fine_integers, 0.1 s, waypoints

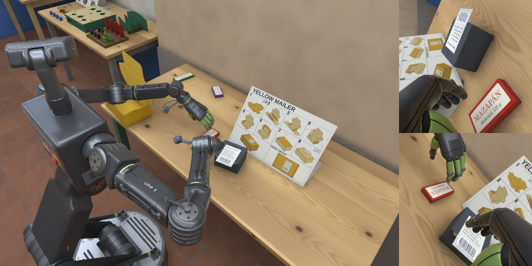R 402 -298 963, 7 3 -100, 90 42 8, 96, tips 15 -12 123, 21 106 124, 4 106 125, -12 107 121, -27 103 103. L 580 -72 894, 39 2 -92, -3 100 1, 83, tips 15 2 124, 21 -96 126, 4 -96 125, -12 -97 121, -27 -96 106. Base. Camera -150 -805 1808, 51 52 -69, 71 -70 0
40199,-29779,96345,16582,26113,1016,9600,1480,-1214,12302,2130,10563,12425,444,10607,12506,-1213,10712,12123,-2740,10322,10284,58029,-7236,89392,-421,27417,215,8297,1509,223,12446,2133,-9555,12551,390,-9592,12531,-1220,-9653,12140,-2725,-9644,10636,0,0,0

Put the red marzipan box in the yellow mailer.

40221,-29810,96321,16558,26114,1076,9505,1500,-1182,12275,2124,10586,12441,447,10622,12505,-1208,10709,12126,-2767,10480,10253,58036,-7234,89399,-472,27428,165,8291,1532,201,12439,2088,-9507,12604,390,-9526,12530,-1220,-9637,12141,-2738,-9683,10619,29,-79,0
